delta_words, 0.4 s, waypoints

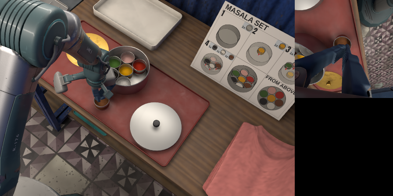R -106 981 502, 0 100 0, -95 0 -33, 0. Base. Camera 1050, 6 89 46, 100 -7 0

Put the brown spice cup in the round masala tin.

R left 2 down 28 near 3 B500500500
